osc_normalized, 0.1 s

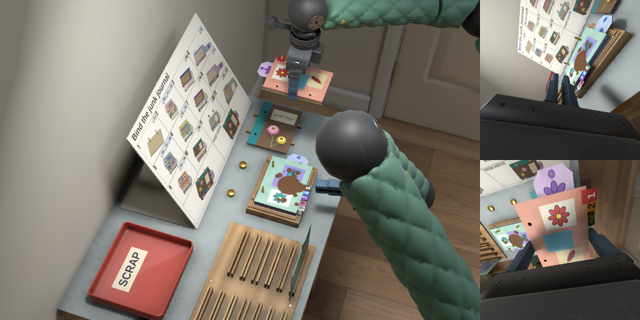R 754 -286 185, 0 0 -100, 17 -99 0, 101. L 599 -98 86, 95 28 -16, -12 -15 -98, 8. Base. Camera 276 971 1524, 28 -56 -78, -88 -48 3

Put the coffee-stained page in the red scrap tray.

[-0.002, -0.002, 0.001, 0.000, 0.000, 0.000, -0.65, -0.001, -0.070, -0.058, 0.058, -0.055, -0.061, 0.83, 0.000, 0.000, 0.000]
